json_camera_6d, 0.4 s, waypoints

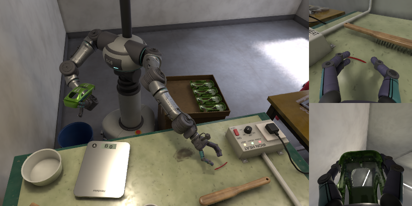R -367 0 949, -19 0 -98, 96 22 -19, 64, tips 0 -38 96, 8 37 97, -8 38 97. L 220 202 776, 68 73 -12, -69 56 -46, 36, tips 0 24 96, 8 -24 97, -8 -23 97. Camera 1491, 3 -71 -70
{"right": {"position": [-0.367, 0.000, 0.949], "rotation": [-0.217, 0.975, 0.039, 0.958, 0.220, -0.186], "gripper": 0.064, "thumb": [0.000, -0.038, 0.096], "index": [0.008, 0.037, 0.097], "middle": [-0.008, 0.038, 0.097]}, "left": {"position": [0.220, 0.202, 0.776], "rotation": [0.265, -0.391, -0.882, -0.688, 0.564, -0.456], "gripper": 0.036, "thumb": [0.000, 0.024, 0.096], "index": [0.008, -0.024, 0.097], "middle": [-0.008, -0.023, 0.097]}}

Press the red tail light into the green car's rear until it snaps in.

{"right": {"position": [-0.367, 0.000, 0.949], "rotation": [-0.216, 0.975, 0.042, 0.957, 0.220, -0.186], "gripper": 0.049, "thumb": [0.000, -0.001, 0.088], "index": [0.008, 0.007, 0.092], "middle": [-0.008, 0.007, 0.093]}, "left": {"position": [0.239, 0.223, 0.780], "rotation": [0.268, -0.392, -0.880, -0.682, 0.568, -0.460], "gripper": 0.036, "thumb": [0.000, 0.024, 0.096], "index": [0.008, -0.023, 0.097], "middle": [-0.008, -0.023, 0.097]}}
